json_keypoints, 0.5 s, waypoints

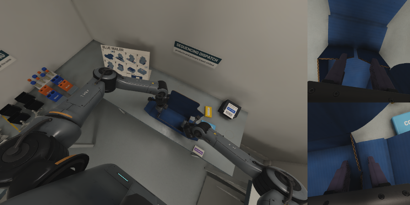R 485 -111 856, 45 1 -89, 1 -100 0, 40. L 478 121 881, 7 -4 -100, 100 1 7, 50. Base. Camera 210 30 1667, 33 20 -92, 53 -85 0
{"right": {"points": [431.4, -111.5, 963.7, 484.8, -80.8, 856.5, 485.2, -140.5, 856.2]}, "left": {"points": [469.5, 126.1, 1000.9, 513.3, 121.3, 883.9, 443.3, 120.8, 878.8]}, "base": [0.0, 0.0, 0.000]}

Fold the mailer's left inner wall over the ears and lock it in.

{"right": {"points": [435.2, -112.7, 973.3, 468.5, -82.0, 858.3, 468.9, -141.7, 857.9]}, "left": {"points": [465.7, 125.7, 994.9, 509.9, 122.2, 878.0, 439.8, 122.0, 872.6]}, "base": [0.2, -0.5, 0.001]}
